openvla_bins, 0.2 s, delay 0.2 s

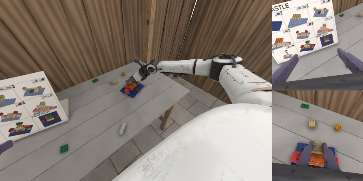R -54 -79 759, -58 21 78, 56 -59 58, 31. L -500 196 326, -18 -9 98, 97 -17 16, 128. Base. Camera 560, 0 -70 -72

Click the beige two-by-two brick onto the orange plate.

128 131 131 126 128 128 41 128 128 128 128 128 128 255 128 128 128
